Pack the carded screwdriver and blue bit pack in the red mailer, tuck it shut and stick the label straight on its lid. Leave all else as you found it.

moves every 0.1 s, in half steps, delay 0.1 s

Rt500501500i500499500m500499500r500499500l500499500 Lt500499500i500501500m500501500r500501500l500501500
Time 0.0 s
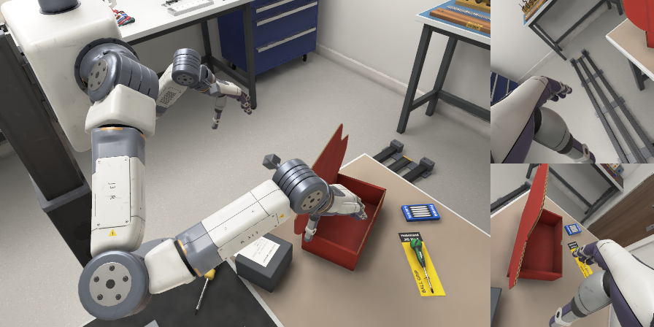C542 R539659379500600500581500558096t515488623i521606624m504606625r487607622l472604602e449623326 L483657477500600500418500442096t515512623i521394624m504394625r487393622l472396602e408661496

R520510504500506500500t500512501i500488501m500488500r500488500l500491505 L500504508500508500500t500489501i500512501m500512500r500512500l500509505e496500522
R551524508500514498500t500511501i500487501l500492504 L500508520498520500500i500513501e490498555
R577534513500518498500t500514501i500487501m500488500r500489500 L500512533498528500500t500485501i500513501m500512500r500512500e483498570
R584536516500520498500t500513500i500488500m500488500r500489500l501489504 L502512535498532500500t500487500i500512500m500512500r500512500l501510503e476498561
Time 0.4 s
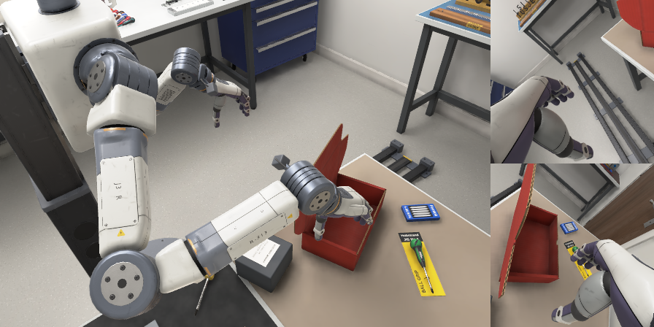C542 R545662380501600500585499553081t515499624i521593625m504596625r487596622l472596607e452623327 L483658480500600500414500450082t515502624i521407625m504405625r488404622l472403606e407661501

R585536514500520498500t500513500i500489500m500488500r500488500l500487502 L502514531498532500500t500487500i500511500m500512500r500512500l501511502e472500550
R583534512501518496500t500505500i500491500m500488500r500488500l500494501 L501512529496532499500t500488500i500510500m500512500r500512500l500512501e475494556
R583532512501518496500t500512500i500496500m500497500r500494500l500496499 L499510528496532499500t500488500i500511500m500512500r500512500l500509500e478486571
R584532516501518496500t500504500i500498500m500497500r500497500 L501510529498532500500t500499500i500501500m500500499r500506500e478482571
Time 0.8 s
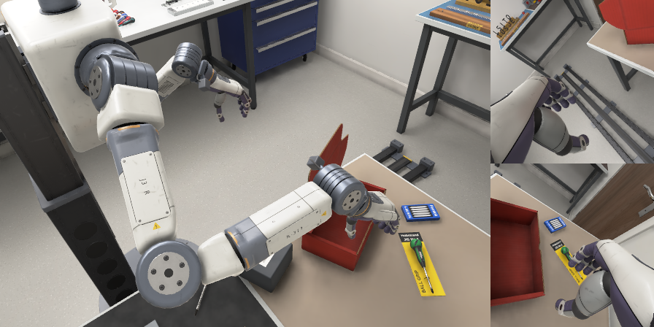C542 R565670383502600500592498540054t515512625i521580626m504581625r488581622l473584609e471625332 L483660487500600498404499473049t515485624i521421626m504421625r488421622l473419609e401660517

R584534516501518496500t501513498i500493499m500496499r500499500l500498500 L501512529498530500500t501489498i500507499m500503499r500506500l500505500e477484557
R583534514500518498500t502524494i500485497m500490498 L501512529496530499500t500498500i500504500m500505500r500504500
R583536514500520498500t500497500i500501500m500499500 L501510527496532499500t500497500i500505500m500504501l500504500
R583538514501520496500 L501510527498532500500t499500501m500504501l500502500
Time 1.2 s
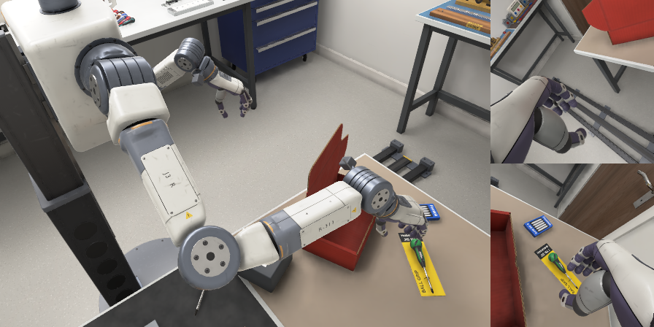C542 R582677386503600500596497527027t516530622i521570624m504575624r488580622l473582609e484627341 L483663492500600496400499495038t515480624i521427626m504426625r488427622l473424609e397657528

R579542515501522496500 L501510527498532500500t500489498i500506499m500502499
R577546515501524496500 L501512529498530500500t502475494i500513497m500506498
R567552513501528496500m500501500 L501512529498530500500t500502500i500499500m500501500
R551558512501530496500 L501512529498532500500
